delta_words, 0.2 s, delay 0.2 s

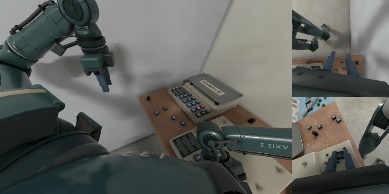R 234 412 -14, 28 71 -65, -95 13 -27, 21. L -142 217 285, 0 100 -2, -7 2 100, 32. Base. Camera 496, 0 70 72, 100 0 0

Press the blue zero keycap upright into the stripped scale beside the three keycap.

R left 17 down 11 away 4 tipnear 2 ccw 6 tipleft 7 close 11 L right 0 B500500500
